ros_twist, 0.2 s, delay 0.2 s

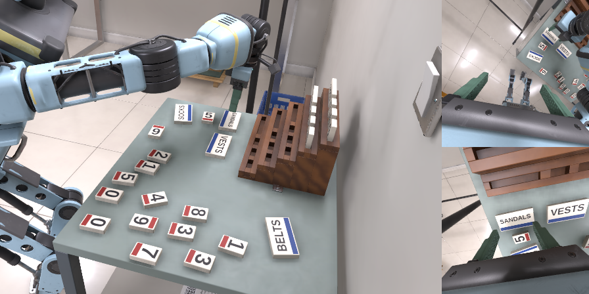R 641 -26 75, -10 4 -99, -39 -92 0, 71. L 474 154 384, 0 0 -100, 0 -100 0, 110. Base. Camera 356 -959 594, 22 79 -58, 97 -21 8

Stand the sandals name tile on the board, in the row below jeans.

right_twist: {linear: {x: -0.001, y: -0.001, z: -0.077}, angular: {x: 0.00, y: 0.00, z: -0.02}}
right_gripper: {position: 0.109}
left_twist: {linear: {x: 0.000, y: 0.000, z: 0.000}, angular: {x: 0.00, y: 0.00, z: 0.00}}
left_gripper: {position: 0.110}
cmd_vel: {linear: {x: 0.000, y: 0.000}, angular: {z: 0.00}}
